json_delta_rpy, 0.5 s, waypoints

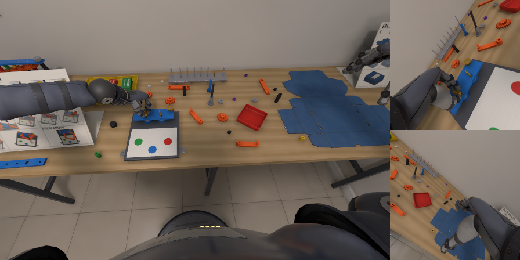R 379 -479 1128, 0 0 -100, 100 0 0, 96, tips 15 -12 123, 21 106 124, 4 106 125, -13 107 122, -28 104 102. L 586 141 876, -1 0 -100, -82 57 1, 8, tips 14 -34 123, 24 -56 125, 5 -57 125, -10 -43 56, -22 -42 51. Base. Camera 121 -10 1394, 55 -8 -83, -14 -99 0

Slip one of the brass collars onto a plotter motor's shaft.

{"right": {"position": {"x": -0.1, "y": -0.1, "z": -0.1}, "thumb": {"thumb_x": 0.0, "thumb_y": 0.1, "thumb_z": 0.0}}, "left": {"position": {"x": 0.4, "y": 0.0, "z": -15.3}, "rotation": {"roll": 0.0, "pitch": -0.1, "yaw": 0.0}, "grip": 0.00, "thumb": {"thumb_x": 2.1, "thumb_y": -12.8, "thumb_z": -4.3}, "index": {"index_x": -1.3, "index_y": 6.7, "index_z": -2.1}, "middle": {"middle_x": 0.7, "middle_y": 5.9, "middle_z": -2.3}, "ring": {"ring_x": -0.4, "ring_y": 0.5, "ring_z": -0.2}, "little": {"little_x": 0.4, "little_y": 0.0, "little_z": -0.1}}}
